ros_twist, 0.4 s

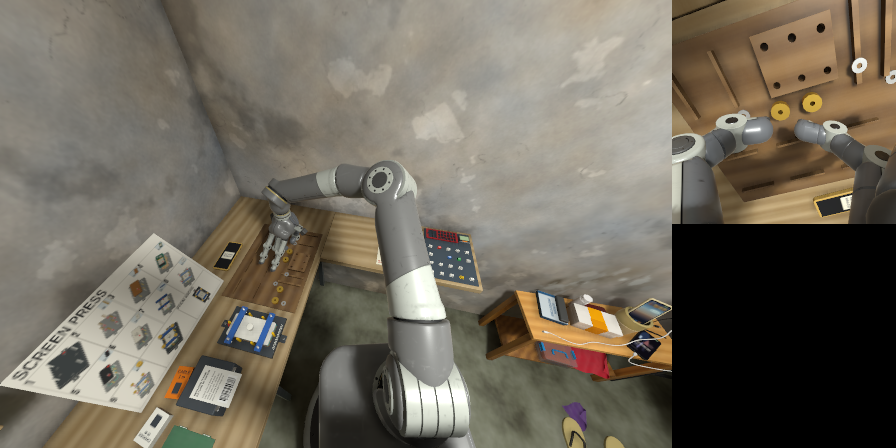R 594 323 69, -4 1 -100, -81 58 4, 20, tips 0 -23 158, 30 125 157, 0 20 160, -30 125 157. Base. Camera 19 153 831, 67 -3 -74, -5 -100 0

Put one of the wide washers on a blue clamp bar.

twist: {linear: {x: 0.129, y: -0.020, z: -0.063}, angular: {x: 0.01, y: 0.00, z: -0.70}}
gripper: {position: 0.019}
thumb: {thumb_x: 0.000, thumb_y: 0.000, thumb_z: 0.000}
index: {index_x: 0.000, index_y: 0.000, index_z: 0.000}
middle: {middle_x: 0.000, middle_y: 0.000, middle_z: 0.000}
ring: {ring_x: 0.000, ring_y: 0.000, ring_z: 0.000}
cmd_vel: {linear: {x: 0.000, y: 0.000}, angular: {z: 0.000}}
